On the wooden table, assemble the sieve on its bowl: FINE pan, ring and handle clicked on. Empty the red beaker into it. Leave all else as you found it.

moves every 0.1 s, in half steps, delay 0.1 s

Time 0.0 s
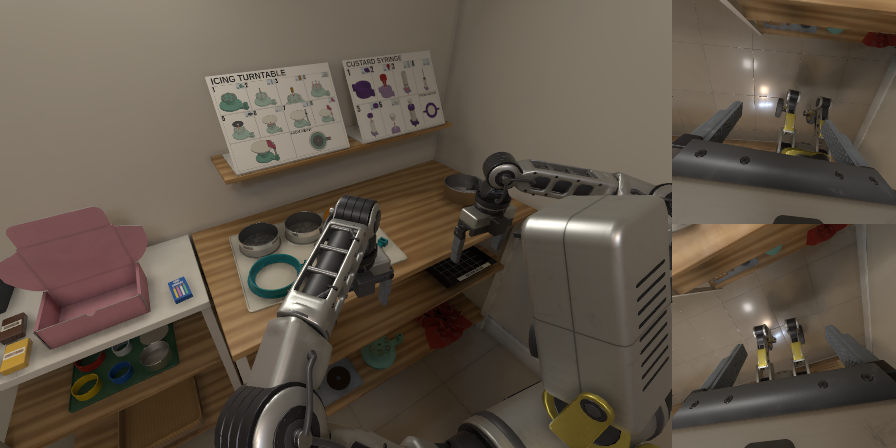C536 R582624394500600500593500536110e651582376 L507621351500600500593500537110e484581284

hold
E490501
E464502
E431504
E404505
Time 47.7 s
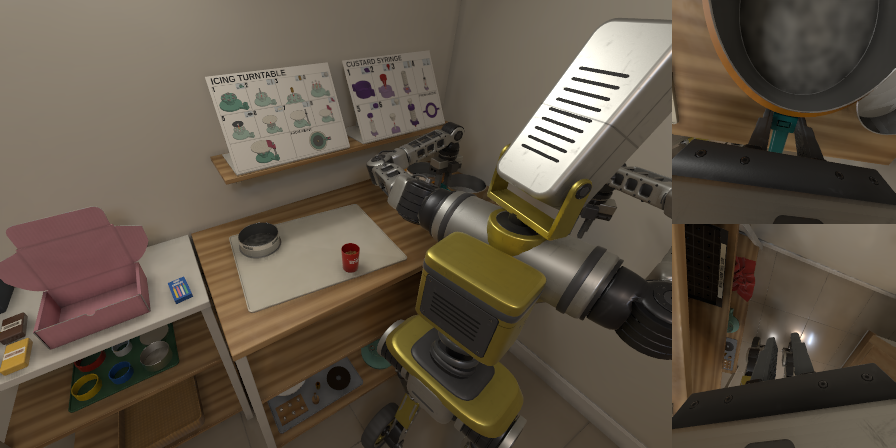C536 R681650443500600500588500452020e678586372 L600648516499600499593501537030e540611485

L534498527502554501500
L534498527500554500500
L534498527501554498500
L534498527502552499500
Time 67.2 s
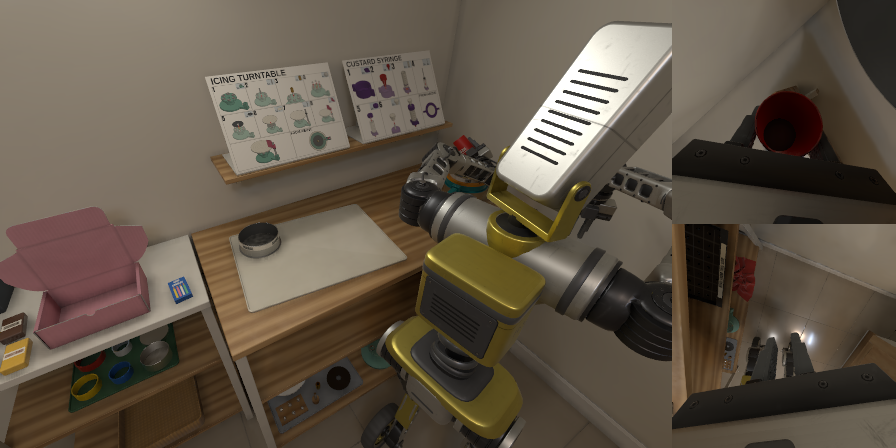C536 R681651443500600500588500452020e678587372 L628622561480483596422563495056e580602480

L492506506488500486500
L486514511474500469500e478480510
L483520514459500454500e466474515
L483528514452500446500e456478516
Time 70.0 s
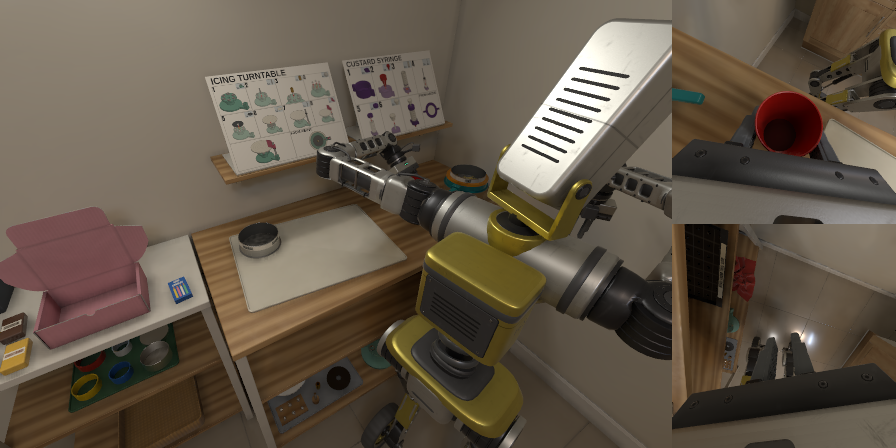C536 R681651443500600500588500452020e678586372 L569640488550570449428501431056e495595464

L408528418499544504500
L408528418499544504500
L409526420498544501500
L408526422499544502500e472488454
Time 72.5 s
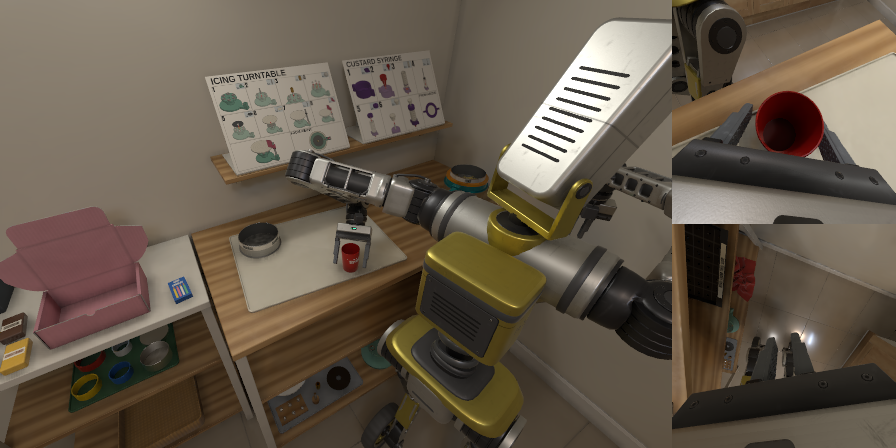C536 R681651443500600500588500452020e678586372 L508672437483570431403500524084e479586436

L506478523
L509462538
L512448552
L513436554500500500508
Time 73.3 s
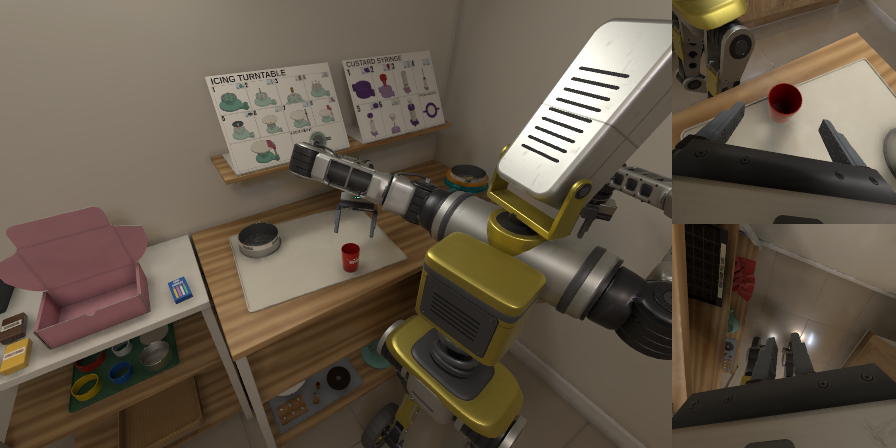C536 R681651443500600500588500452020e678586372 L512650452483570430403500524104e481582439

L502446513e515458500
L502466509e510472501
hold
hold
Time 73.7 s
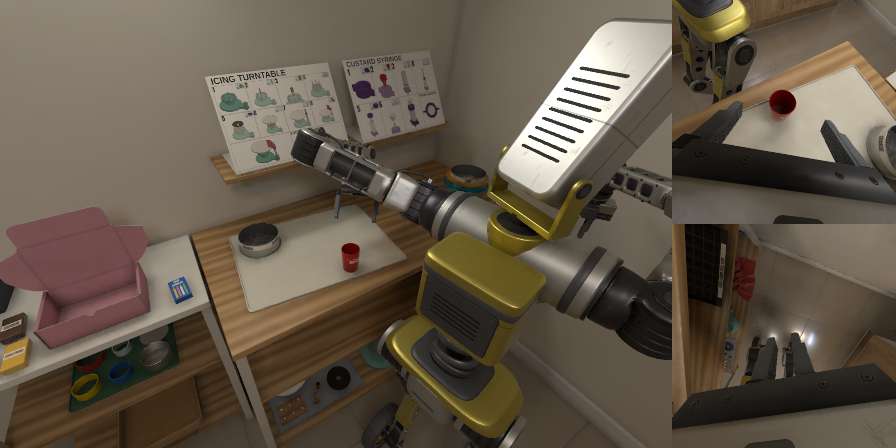C536 R681650443500600500588500452020e678586372 L512640455483570431403500524110e484573439

hold
hold
hold
hold
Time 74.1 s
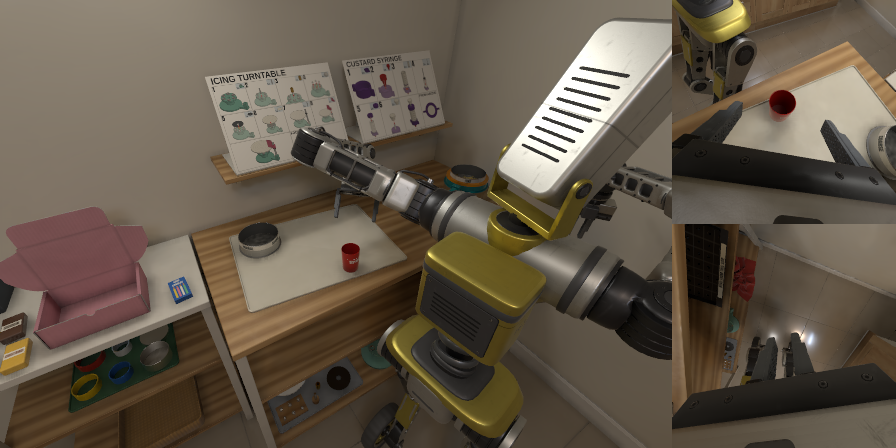C536 R681651443500600500588500452020e678586372 L512640455483570431403500524110e484573439

hold
hold
hold
hold
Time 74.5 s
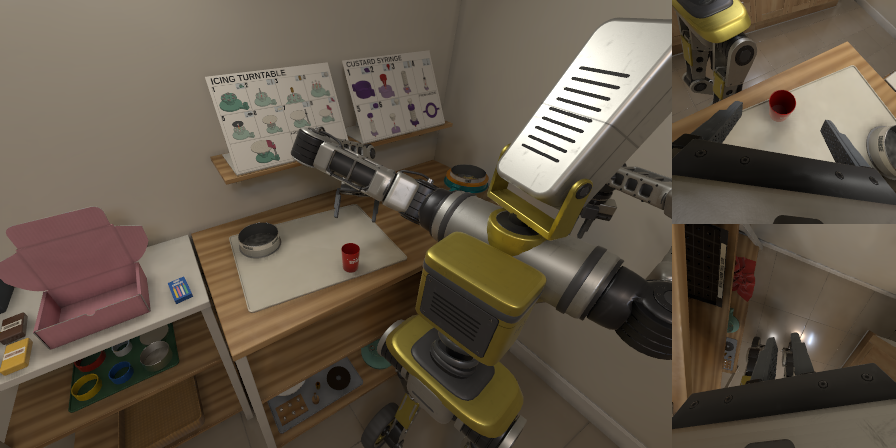C536 R681651443500600500588500452020e678586372 L512640455483570430403500524110e484573439

done
